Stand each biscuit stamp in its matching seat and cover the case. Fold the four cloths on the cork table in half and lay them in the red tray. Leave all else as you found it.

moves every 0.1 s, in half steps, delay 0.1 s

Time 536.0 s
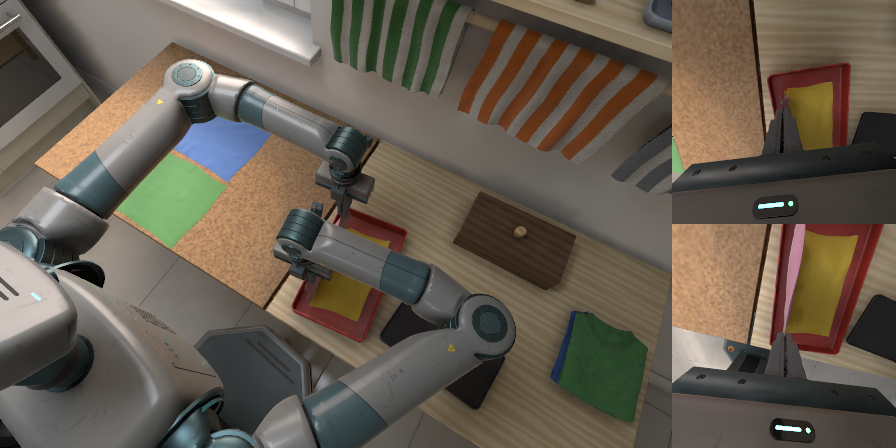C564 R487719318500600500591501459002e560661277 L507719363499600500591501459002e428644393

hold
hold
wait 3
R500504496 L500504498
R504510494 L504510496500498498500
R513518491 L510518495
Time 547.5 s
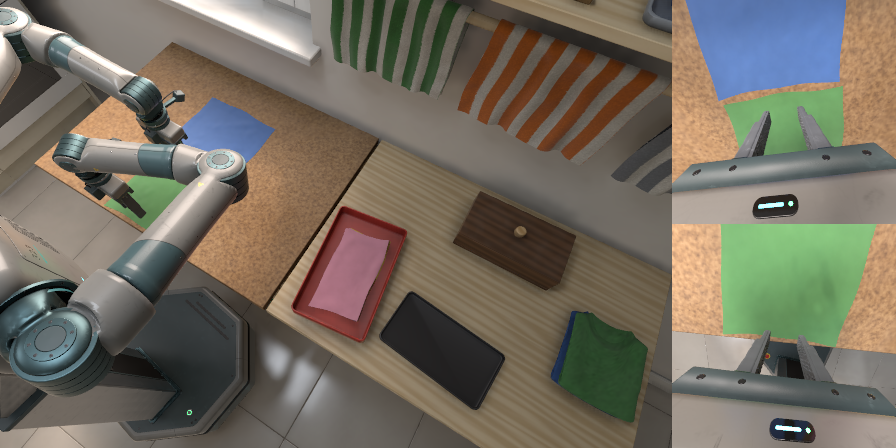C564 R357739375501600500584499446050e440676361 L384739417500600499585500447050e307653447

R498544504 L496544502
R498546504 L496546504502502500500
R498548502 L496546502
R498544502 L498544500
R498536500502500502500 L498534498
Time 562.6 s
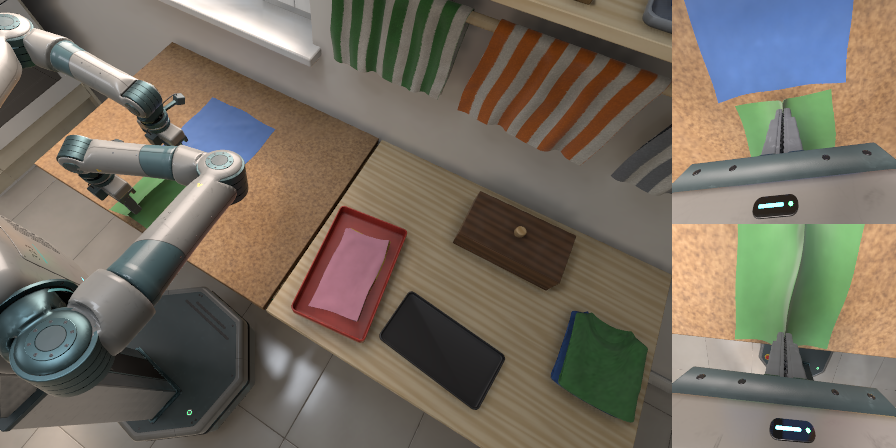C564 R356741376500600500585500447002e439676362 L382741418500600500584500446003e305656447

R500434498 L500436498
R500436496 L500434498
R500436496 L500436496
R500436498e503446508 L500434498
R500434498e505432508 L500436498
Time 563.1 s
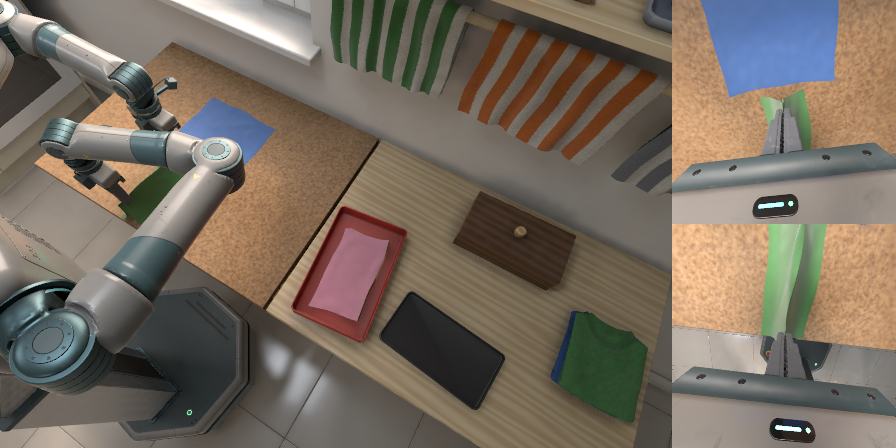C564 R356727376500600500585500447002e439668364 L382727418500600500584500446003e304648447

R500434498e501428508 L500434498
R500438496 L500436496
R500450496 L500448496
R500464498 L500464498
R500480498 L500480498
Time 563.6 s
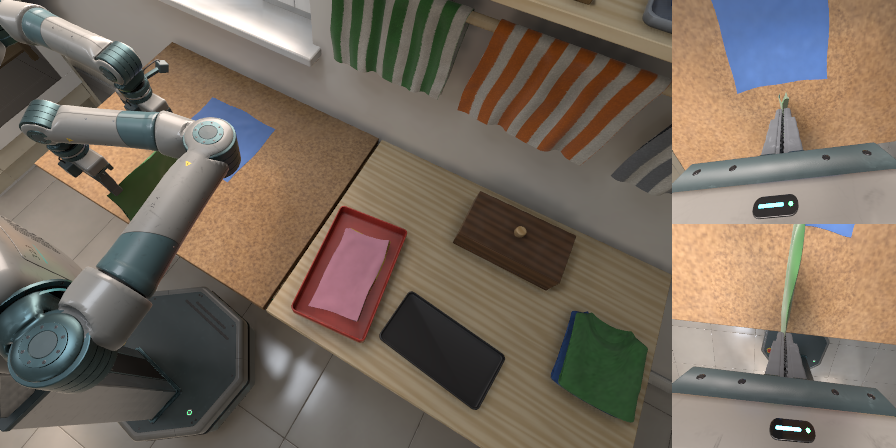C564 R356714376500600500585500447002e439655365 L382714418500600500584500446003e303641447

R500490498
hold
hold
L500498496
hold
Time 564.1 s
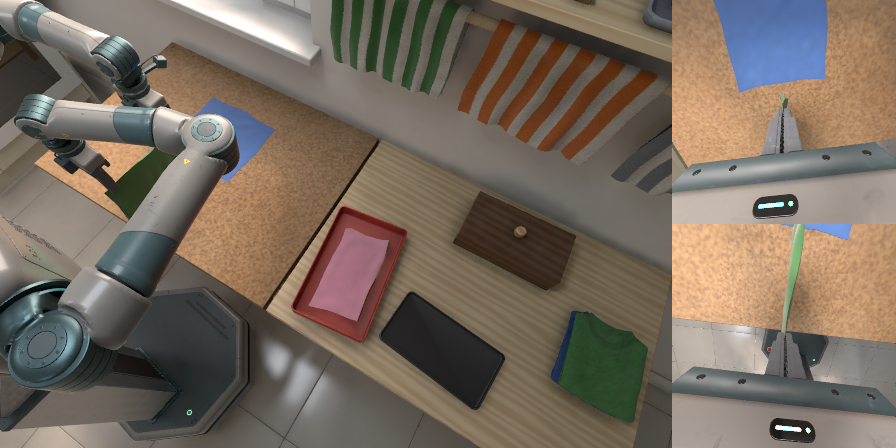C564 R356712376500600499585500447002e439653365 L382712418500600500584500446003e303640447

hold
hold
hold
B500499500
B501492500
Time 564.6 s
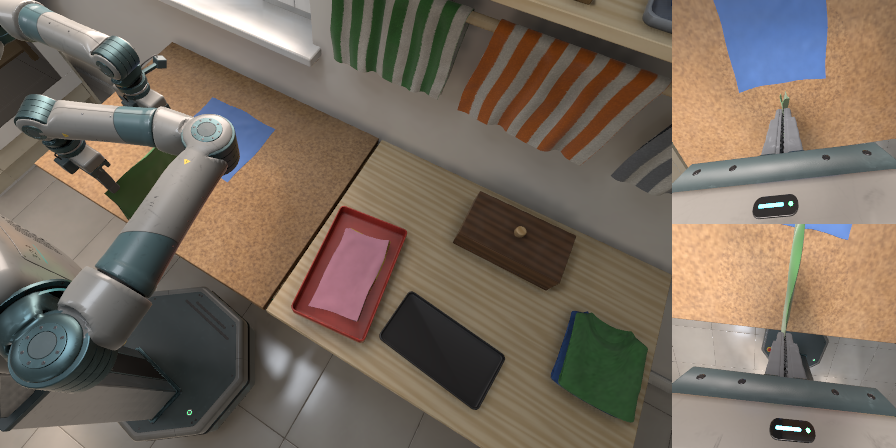C564 R356712376500600499585500447002e439653365 L382712418500600500584500446003e303640447

B503481500
B504469500
B506459500
L504496494502500500500 B507449500
B508442501
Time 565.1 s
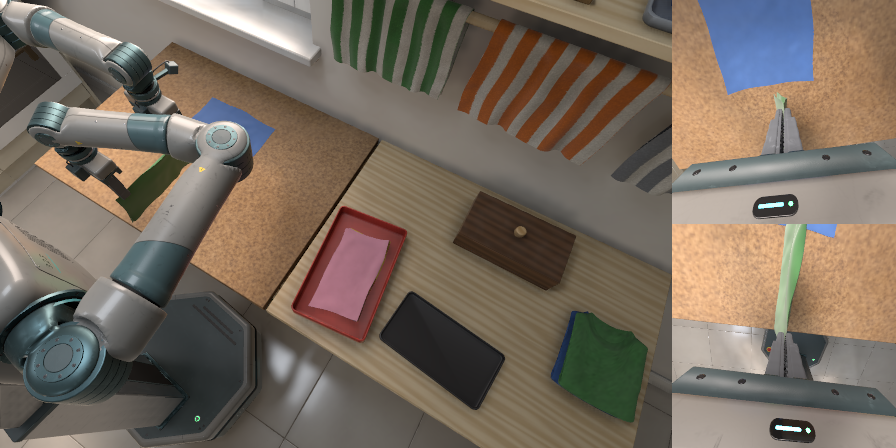C564 R366712370500600499585499447002e450653359 L393712412500600500584500446003e314640441

B508438501
R498498498502500500500 B509435500
B509434500
B509436500
B508440500
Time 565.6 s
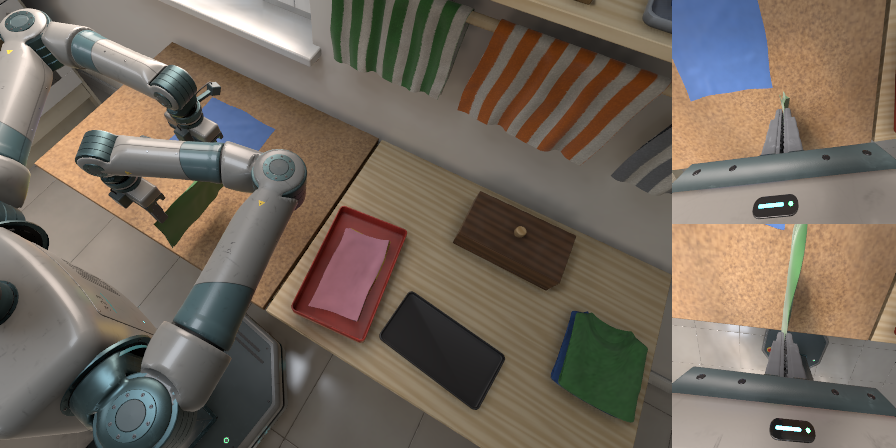C564 R395712353500600500585500447002e478653342 L421712395500600500585500447003e342640423

B507446500
B506455500
B505465500
B503476500
B502487500
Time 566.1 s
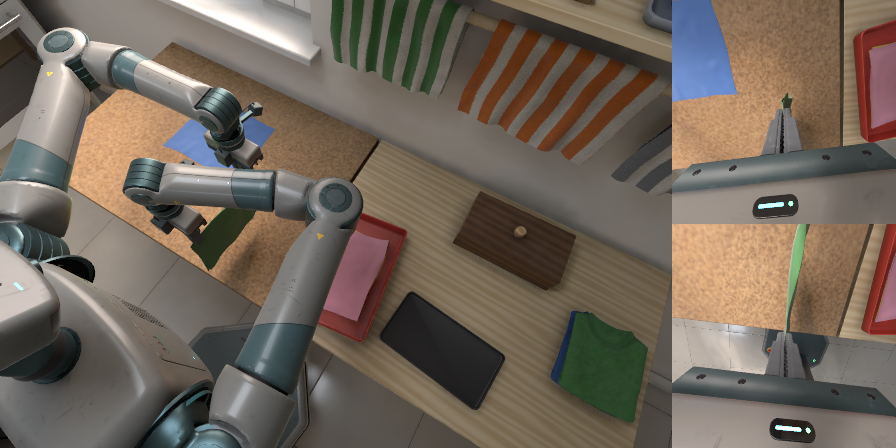C564 R419712339500600500585501447002e501653328 L445712381500600500585500447003e365640410

hold
hold
hold
hold
hold
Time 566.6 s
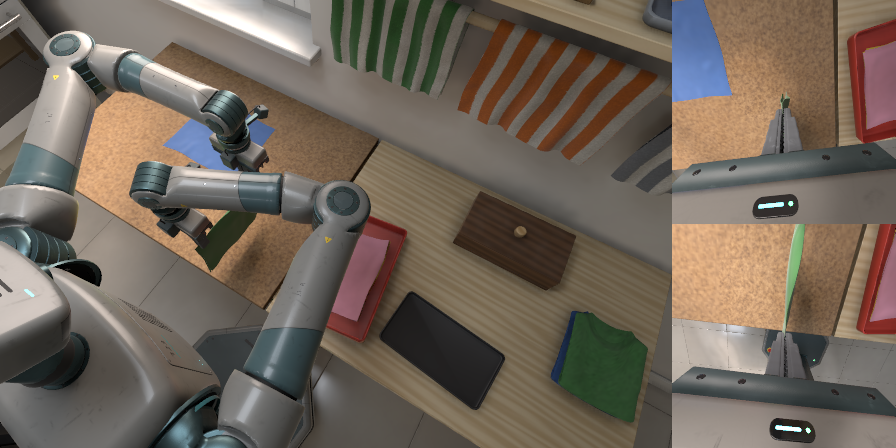C564 R421712338500600500585500447002e504653327 L447712380500600500585500447003e368640408

hold
hold
hold
hold
hold
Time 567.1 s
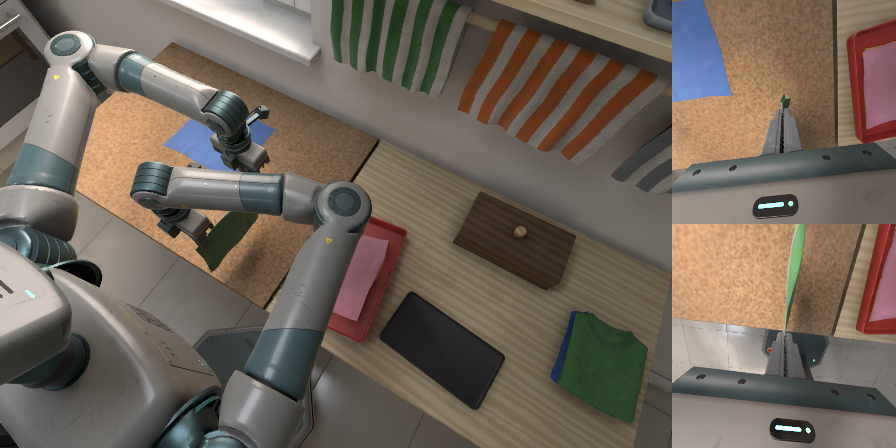C564 R421712338500600500585500447002e504653327 L447712379500600500585500447003e368640408

hold
hold
hold
hold
hold
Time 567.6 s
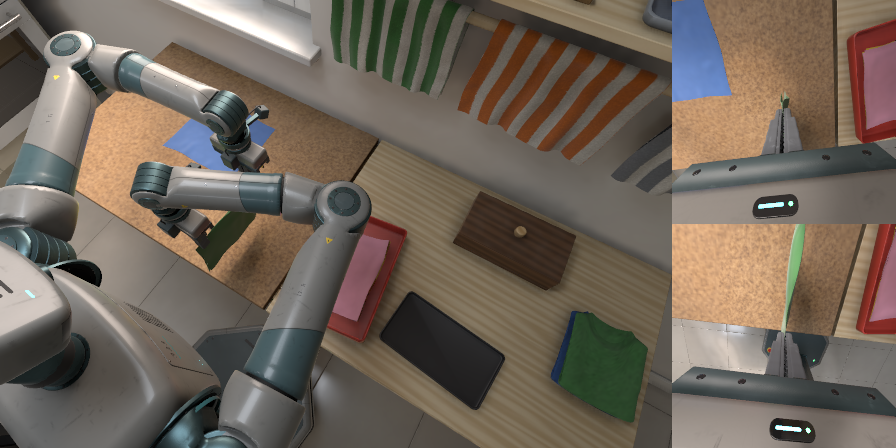C564 R421712337500600500585500447002e504653327 L447712379500600500585500447003e368640408

hold
hold
hold
hold
hold
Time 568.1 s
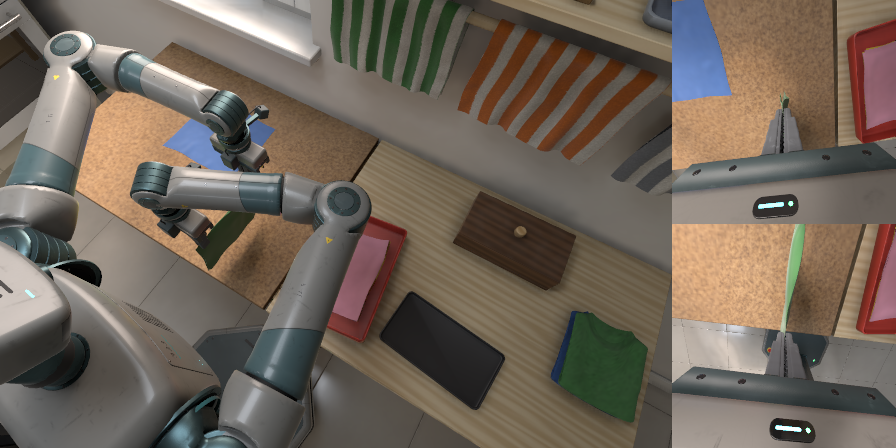C564 R421712338500600500585500447002e504653327 L447712379500600500585500447003e368640408

hold
hold
hold
hold
hold
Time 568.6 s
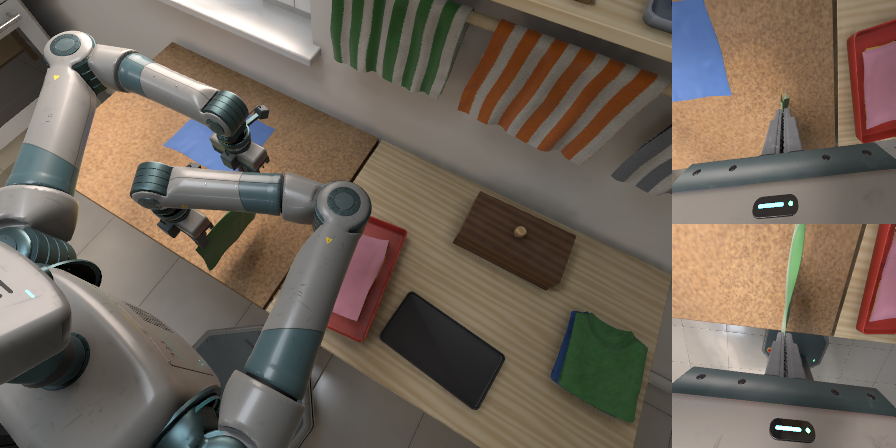C564 R421712338500600500585500447002e504653327 L447712379500600500585500447003e368640408

hold
hold
hold
R512498495 L510498495
R525498490500498500500 L523496492500498500500
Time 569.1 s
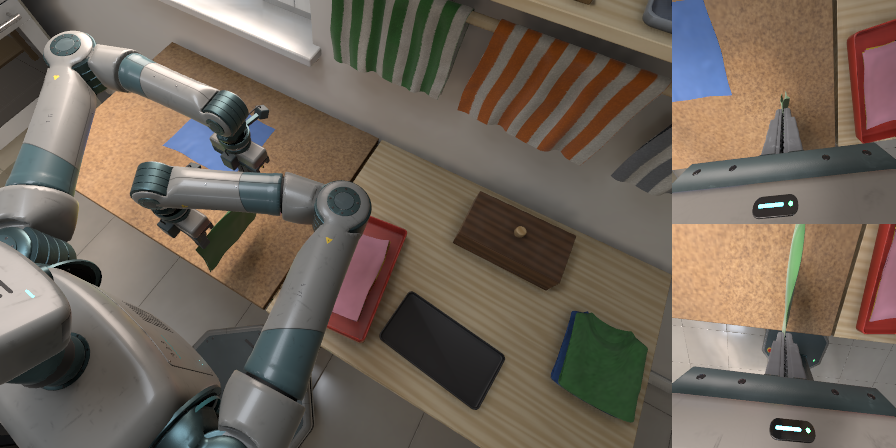C564 R421712338500600500585500447002e504653327 L447712379500600500585500447003e368640408

R545496485500496500500 L539496487500496500500
R560494480 L553494484500494500500
R570494477500496500500 L561494482
R572494477498494500500 L563494482500494500500
R572494477498494500500 L563494482
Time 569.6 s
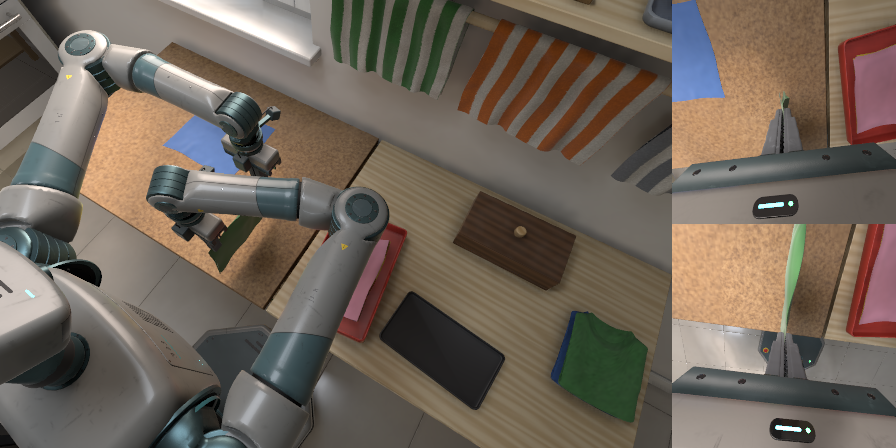C564 R430711335500600500586501448002e513653323 L456712377500600500586500449003e377639408

R572494477498494500500 L563494482500494498500
R572496477500494498500 L564494480500494498500
R572496477500494498500 L564494480500494498500
R572494477500494498500 L564494480502494500500e567496487
R572494477500494500500 L563494482502494500500e565490485
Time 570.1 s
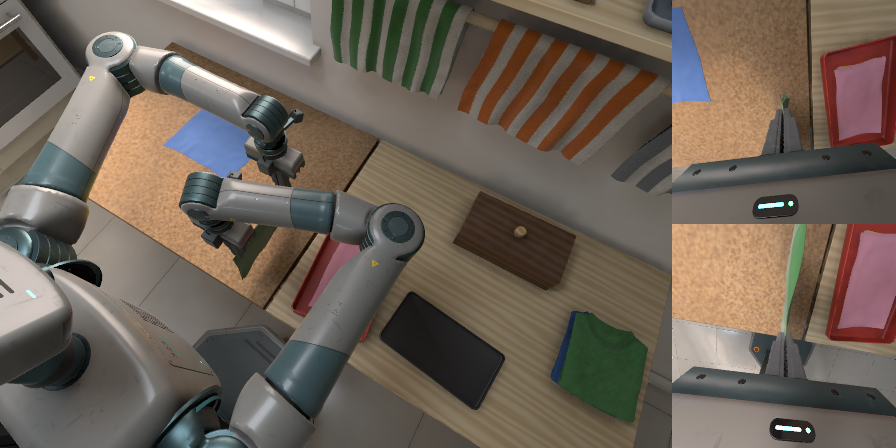C564 R446711331500600500588500452002e528653314 L469711374500600500588500452003e391639406

R574494477 L563494482
R572496477500496500500 L565494483500494498500
R572494477500494500500 L565494483500494498500
R572494477 L564494480500494498500
R572496475500494498500 L564494480500494498500
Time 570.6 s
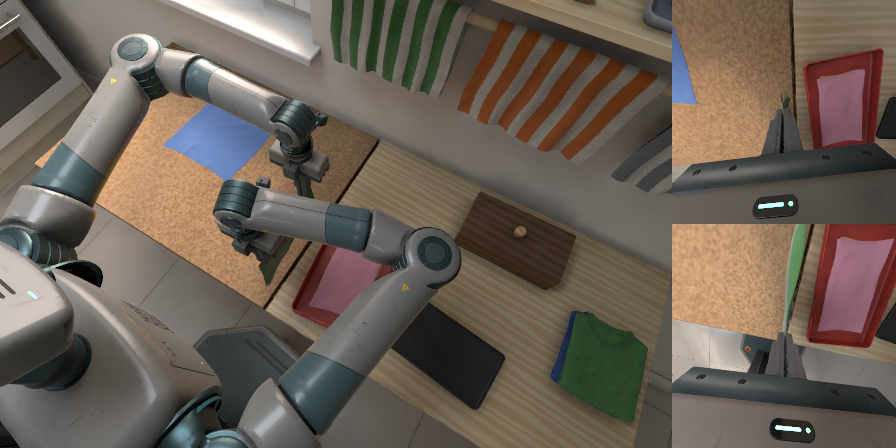C564 R461710327499600500590501456002e541653303 L483710371500600500590500456003e405638403

R572496475500494498500 L564496478
R568498473 L564498476
R566500473 L562500474
R564504470 L562502472
R562508472 L560506470
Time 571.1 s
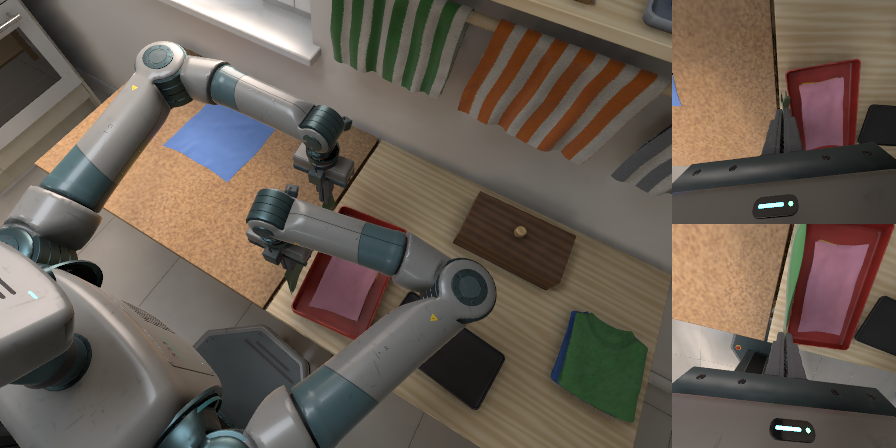C564 R476709322500600500591500459002e553654289 L497710367500600500591500458003e418638398

R552522476 L552522474
R540536479 L542536479e546518475
R523538486 L525540488e529518484
R511532493 L512530495e517514491
L502516498e508512497
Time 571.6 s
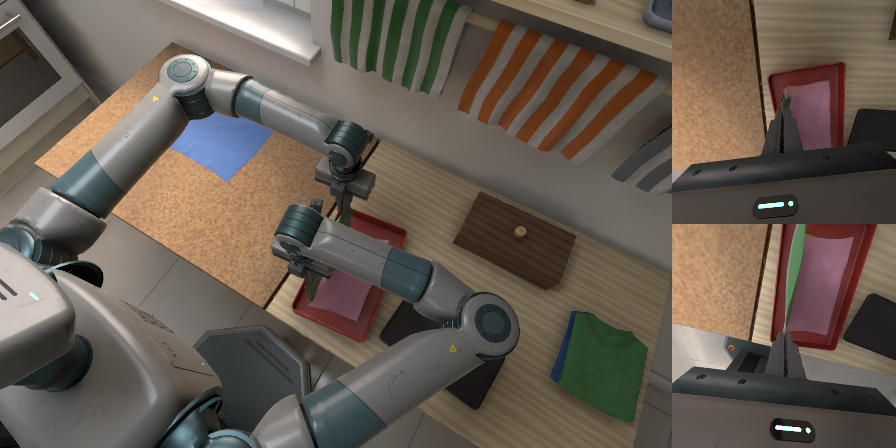C564 R487715317500600500591500459002e560658277 L508715362500600500591500458003e428641392

R498506500 L496506500500498500500e504508498
L496502498e504508498
hold
hold
hold
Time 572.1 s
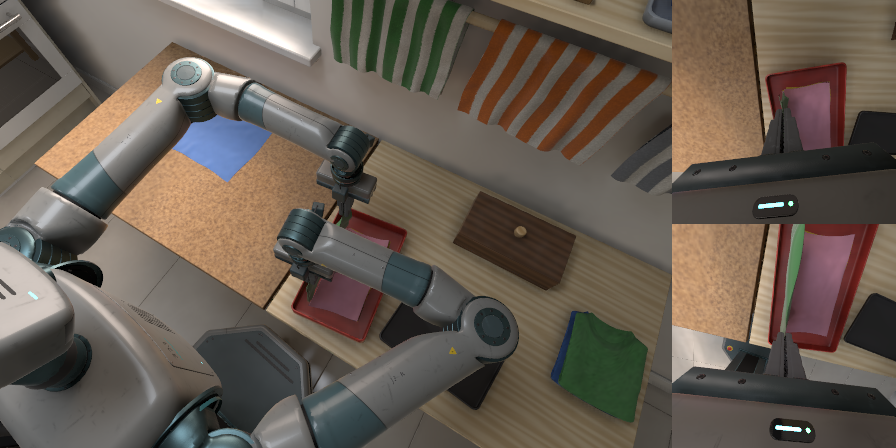C564 R488717317500600500591500459002e561660276 L508717362500600500591500459003e429642392

hold
hold
R496498500 L496498500
L496498502
hold
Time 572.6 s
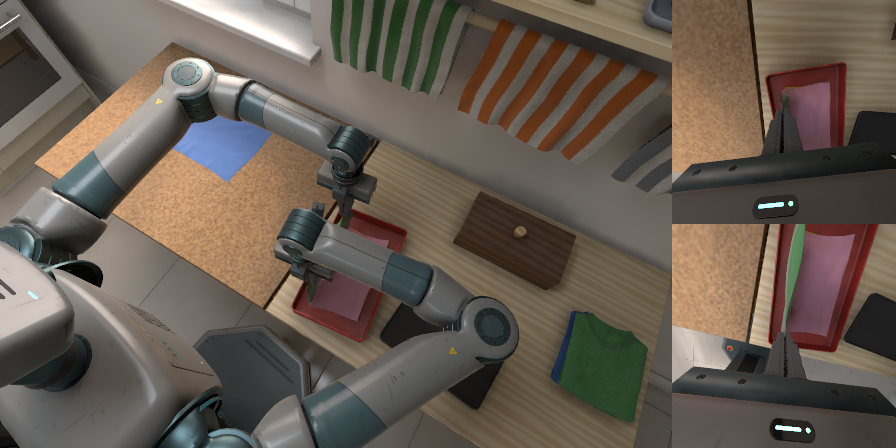C564 R488717317500600500591500459002e561660276 L508717362500600500591500459003e429642392

hold
R498498500
hold
hold
hold
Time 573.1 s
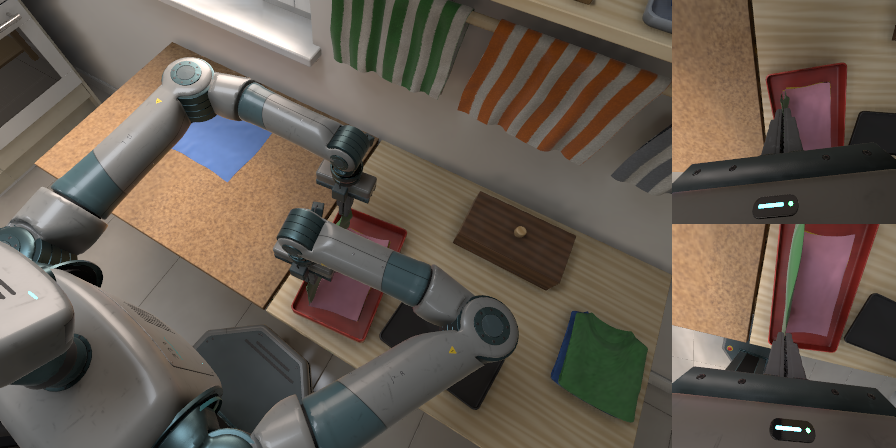C564 R488717317500600500591500459002e560660276 L508717362500600500591500459003e429642392

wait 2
R498506498 L498502498
R500512498 L500510496
R506522496 L506520494
R513526493 L513526493
R521526489 L521526489
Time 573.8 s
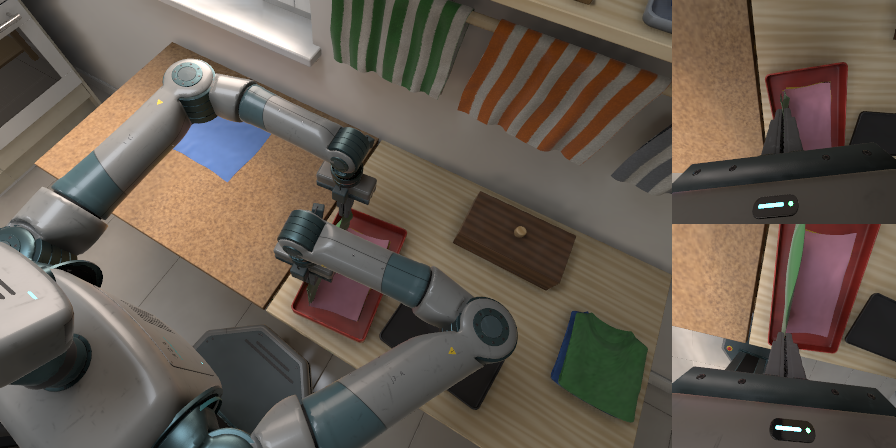C564 R488719317500600500591500459002e561661275 L508719361500600500591500459003e429643392

R525524486 L525522486
R529522486500500500500 L527520484
R529522486 L529520484
R529522486 L529522486500502498500
R527522486 L527522486
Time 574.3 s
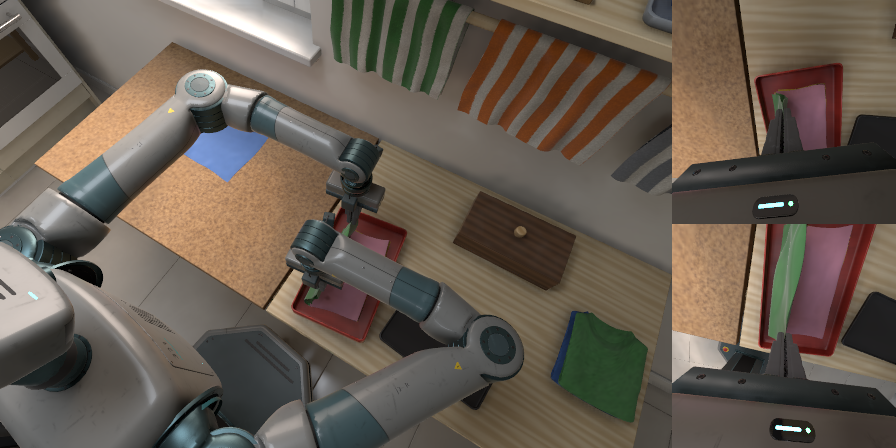C564 R494725314500600500591500459002e564665268 L514724359499600500591500459003e435647389

R527522486 L527524486
R525522486 L527524486
R527524486 L527524486
R525526486 L525524488
R525526488 L523526488
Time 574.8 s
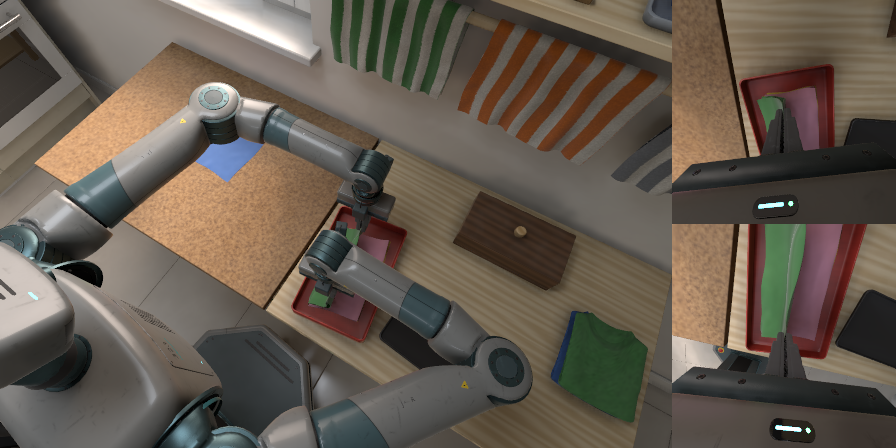C564 R500730311500600500591500459002e566667260 L520730356500600500591500458003e440651384

R523526488 L523528488
R523526488 L523528488
R523528488 L523526488
R523528488 L523526490
R523528488 L523528488e528516472
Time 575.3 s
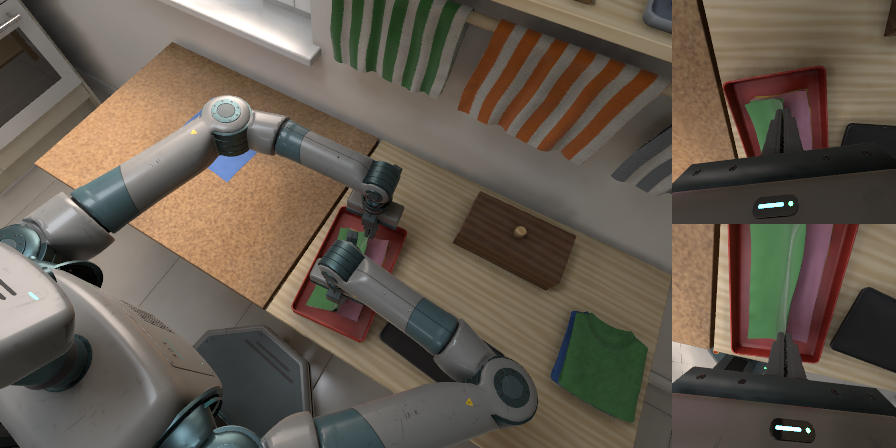C564 R505736309500600500591500459002e568670252 L526736354500600500591500458003e445656379

R523528490 L523528488
R523528490 L523528488
R523528490 L521528489
R521528489 L519528489
R519530487 L519530489
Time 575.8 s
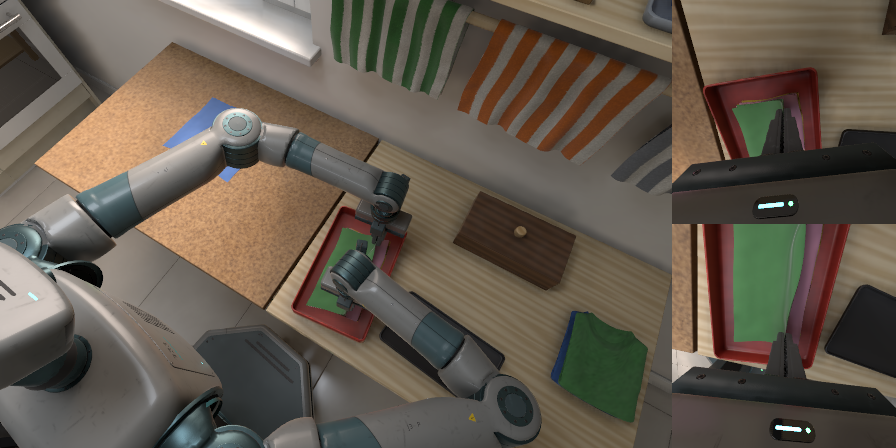C564 R511743307500600500591500459002e569673245 L531742351500600500591500458003e450659374

R519530489 L519528491
R515524491 L517524491
R510516495 L510516495
hold
R500502498
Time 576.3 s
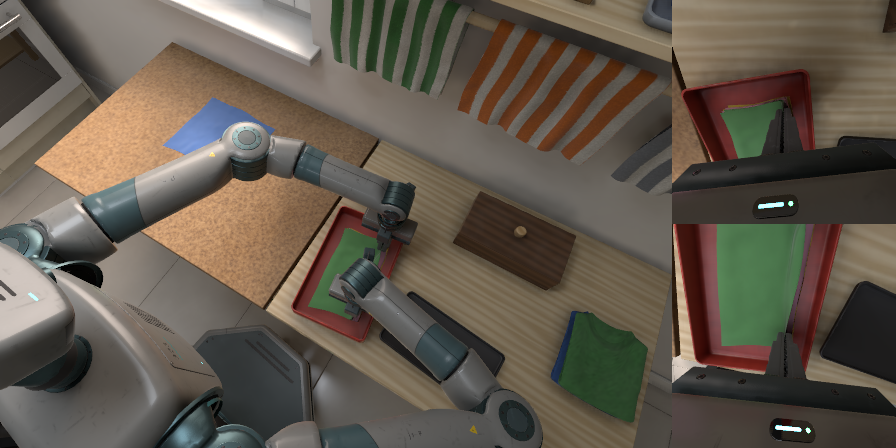C564 R515749305500600500591500459002e569675240 L535748349500600500591500458003e454663369

hold
hold
L498498498
R498498500500500500522 L498498498500500500522
hold
hold
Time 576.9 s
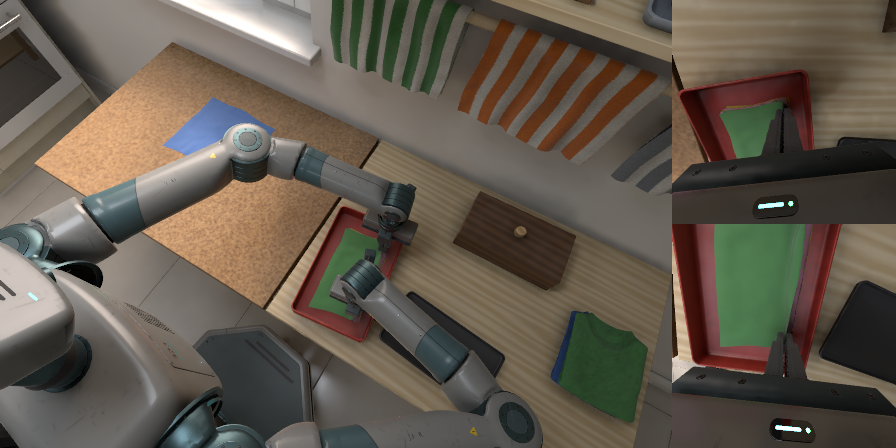C564 R515749304500600500591500459017e569675239 L536749349500600500591500458014e454664369

hold
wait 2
R498480500e504484504 L498482500
R498460500 L498460500
R498426502 L498428500
R493406508 L496410506e501446508
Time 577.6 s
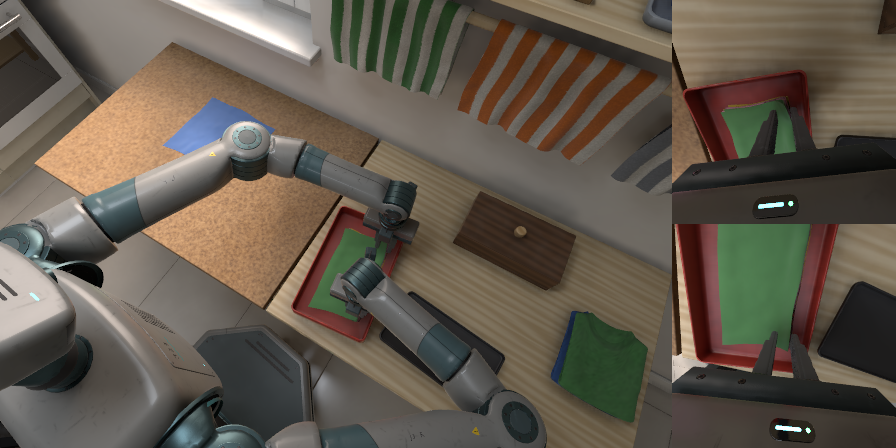C564 R516745304500600500591500459024e570673240 L536745349500600500591500458025e454662369

R478414530500502500500 L482414527
R460438557 L466434554500502500500
R444470582498504500500 L450466579
R435490596498504500526 L443488592500504500526
R433502599500506500500 L439502596500504500500
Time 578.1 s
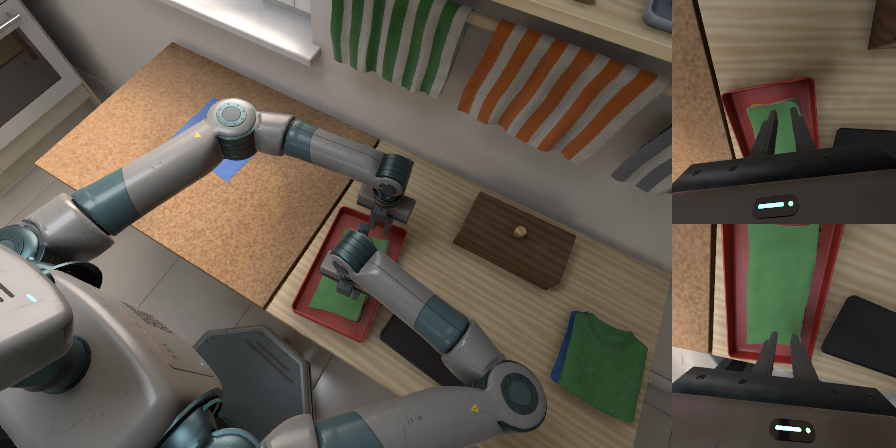C564 R509732314500600500590500457024e569666252 L530732358500600500590500457025e449653376

R431506599 L439506594500506500500e442504552
R431506597502504500500e450510613 L439506594e439502546
R431506597502504500500 L439504596500504500500e441502546
R431504599502506500500 L437506598500504500500e443504542
R431506599 L437508598500506500500
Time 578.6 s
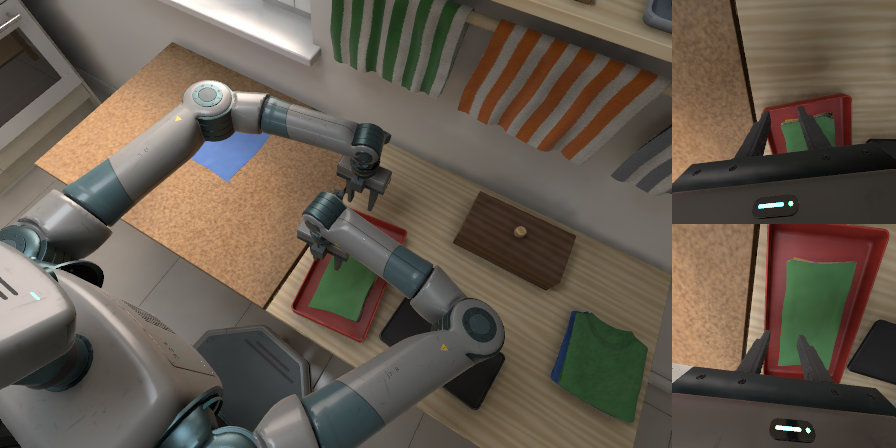C564 R495733336499600499589500454050e559669277 L518733379501600500589499454051e435653388

R433506599502504498500 L439508596
R433508597500504498500 L439506596500504500500
R433508597502506500500 L439506596500504500500
R433506599502506500500 L439506596502506502500e450504525
R433506597 L439506596e456502521
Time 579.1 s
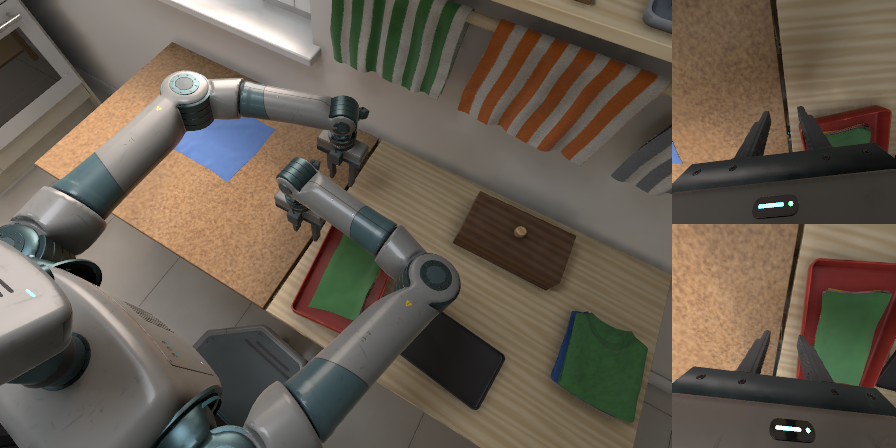C564 R481735357500600499587500451050e543669298 L505735400501600500587499451051e421654396

R433506597502504500500 L441506594502504500500e461504519
R433504597502504500500 L441504596500504500500e457506517
R433506597502506500500 L439506594500504500500e461512515
R433506599 L439506594500506500500e467510512
R437504596504504500500 L443504592
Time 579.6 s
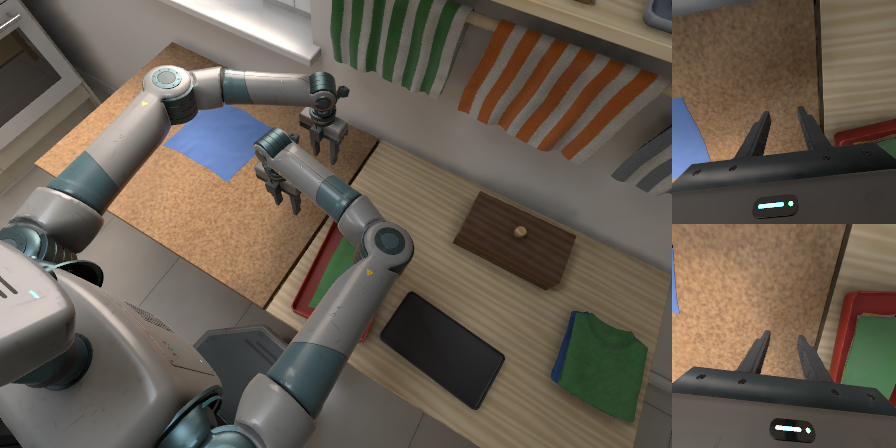C564 R466737378500600498585499448050e525670314 L492737421500600500586500448051e411655401

R448504577504504500500 L453504575502504500500
R464504552 L466506550
R482500529 L482500525
L493496510
hold
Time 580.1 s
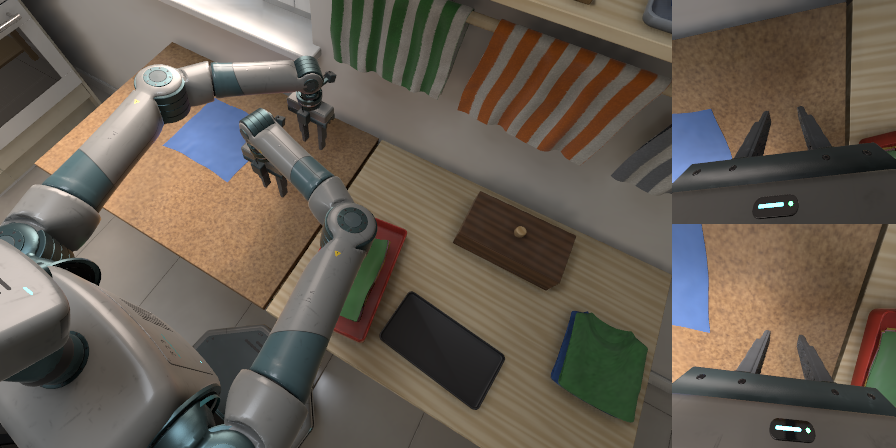C564 R457738392500600499584500446050e508668323 L484738434501600500584499446051e406656403

hold
hold
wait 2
R502498496 L502498496
R502498494 L504496494
hold
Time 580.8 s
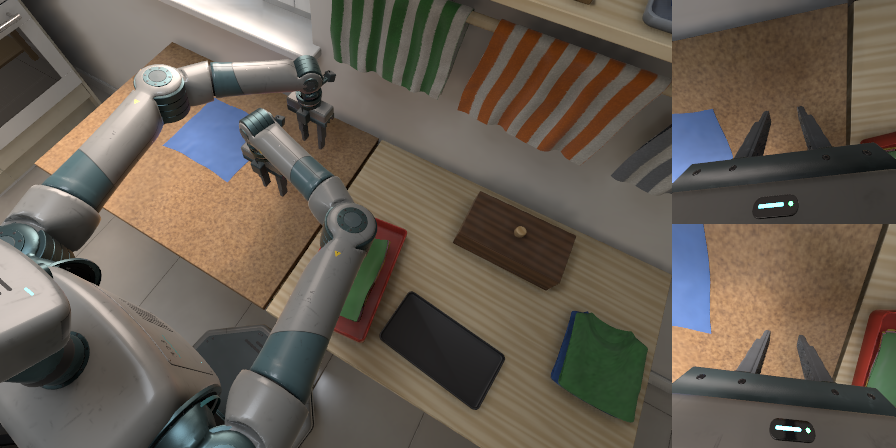C564 R457738392500600500584500446050e508668323 L484738434500600500584500446051e405656403

hold
hold
hold
B500503500
B499510500
B497521500
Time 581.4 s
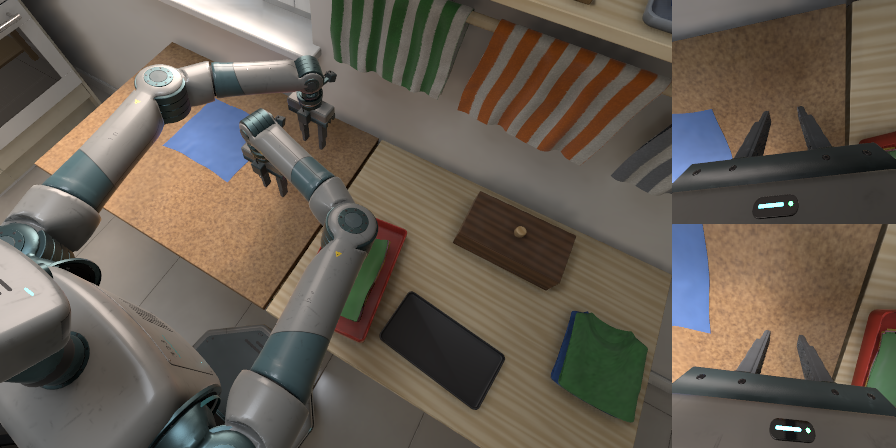C564 R457738392500600500584500446050e508668323 L485738434500600500584500446051e406656403

R496498500 B496533500
B495543500
B494551500
L496500500 B493557500
B492562500
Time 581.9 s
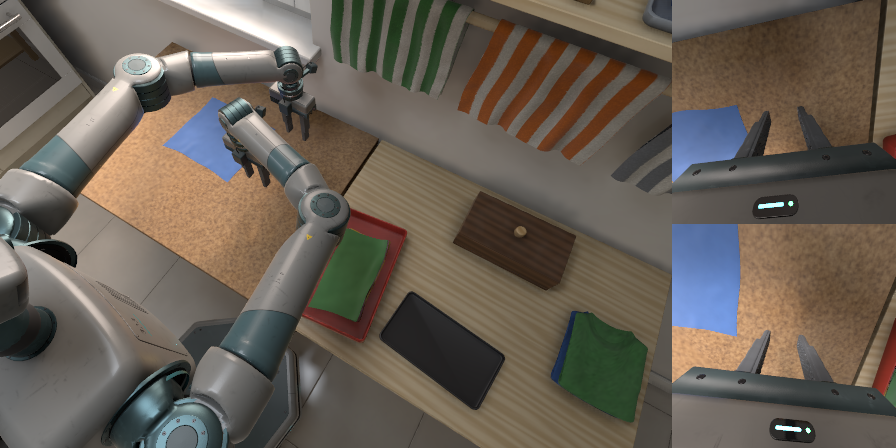C564 R441738402499600500584501446050e492668333 L469738444500600500584500446051e390656413

B492565500
B492565500
B493563500
B493560500
B494554500
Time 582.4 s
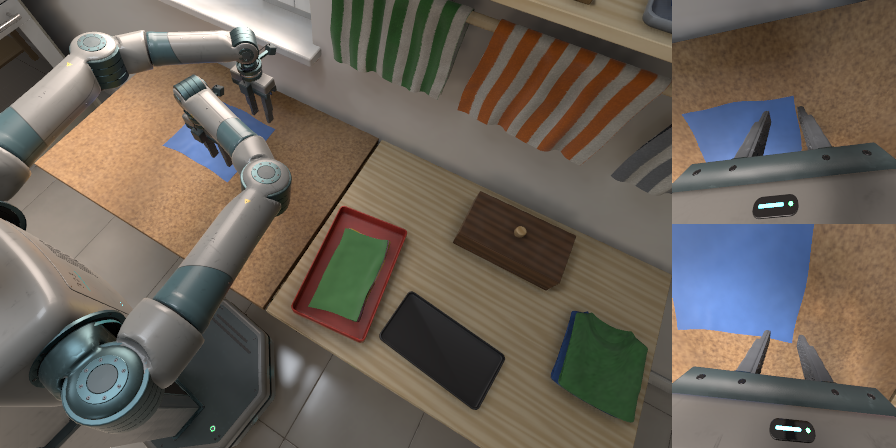C564 R412738420500600500584500446050e463668351 L439738462501600500584500446051e360656431

B494546500
B495537500
B497527500
B498516500
hold
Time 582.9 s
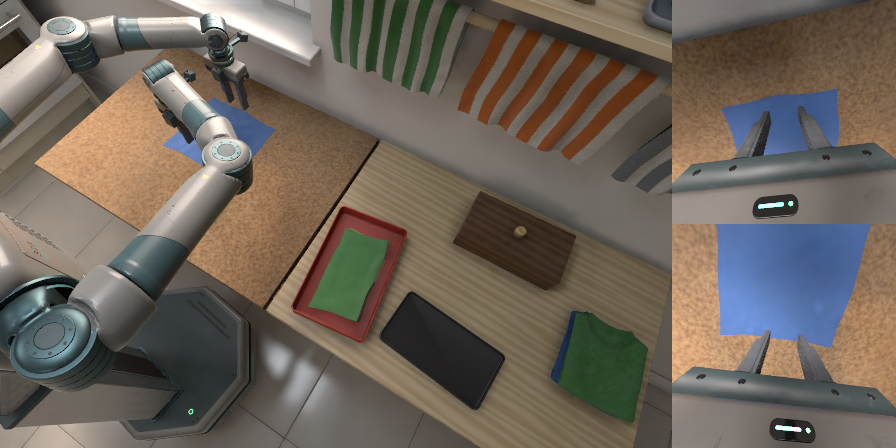C564 R392738432500600500584500446050e444668363 L420738474501600500584499446051e341656443

hold
hold
hold
hold
hold
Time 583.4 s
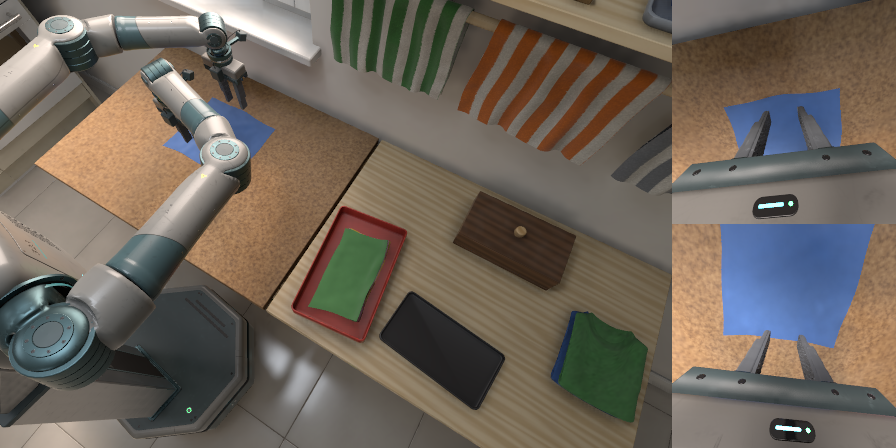C564 R392738432499600500584500446050e442668364 L419738474500600500584500446051e340656443

hold
hold
hold
hold
hold
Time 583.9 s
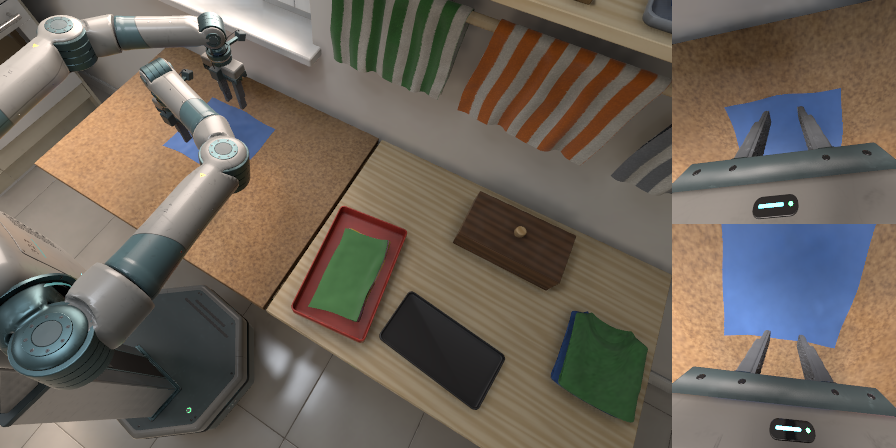C564 R391738433500600500584500446050e442668364 L419738475500600500584500446051e340656444

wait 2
R498504498 L498504498
R498514498 L496514498
R496528498 L494526498
R496538500 L494536498
R494544500 L494542498
R494544500 L494546498
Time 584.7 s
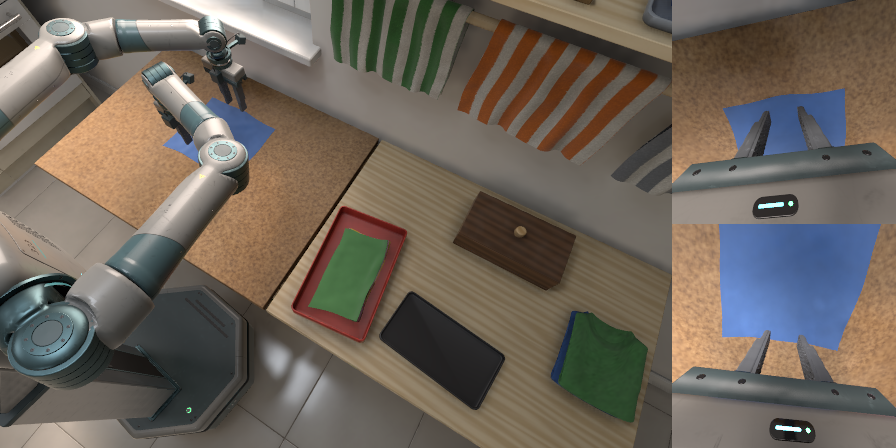C564 R391742433500600500584500446050e441670364 L418742475500600500584500446051e339658443

R496544500 L494546498
R498544500 L494544498
R498536498 L496534498500500500500
R500524498 L498524498
R500512498
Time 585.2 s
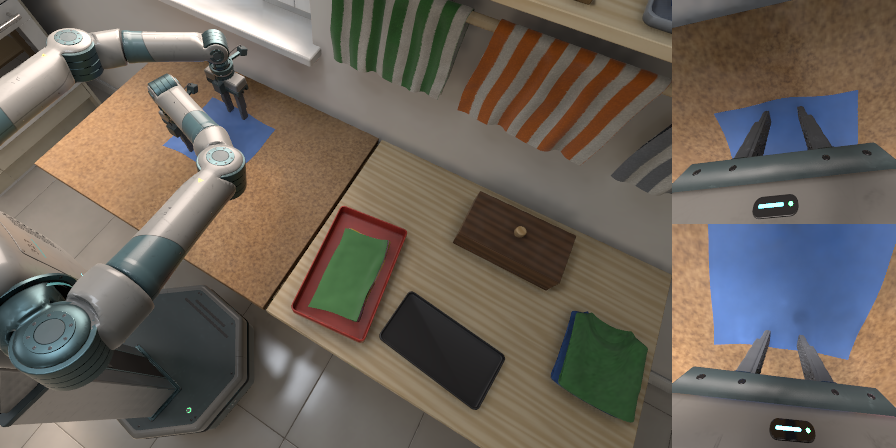C564 R390752433500600500584500446050e438675363 L417752475500600500584500446051e340664443

hold
hold
hold
hold
R500500496 L500500498
R500502496 L500502498
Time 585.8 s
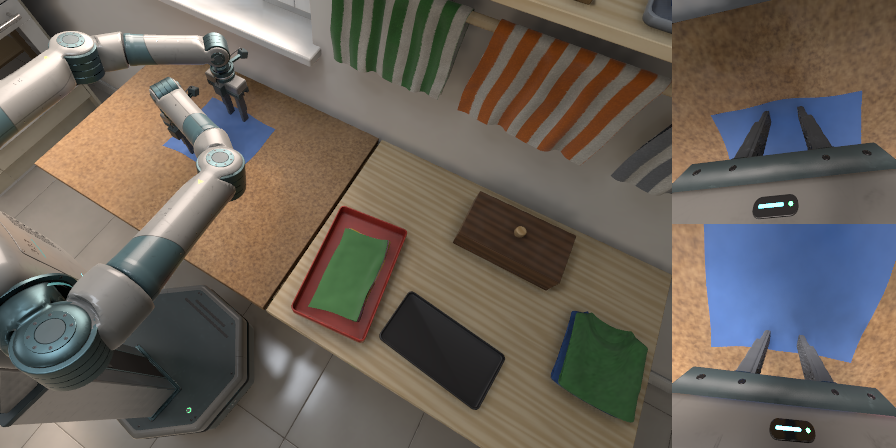C564 R390754433500600500584500446050e438676363 L417754475500600500584500446051e340665442

R500504496 L500504498
R500504498 L500504496
R500506498 L498506496
hold
R500504498
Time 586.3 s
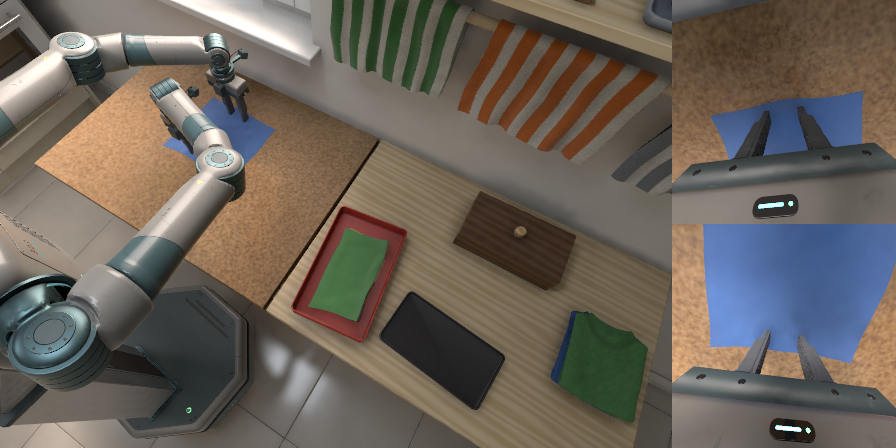C564 R390754433500600500584500446050e438677363 L417754475500600500584500446051e340666442

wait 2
R500504498502500500494 L500504498500500502493
hold
R500502498
R500502498500500500500 L498504498
R500504498500500500494 L498504498500500500495
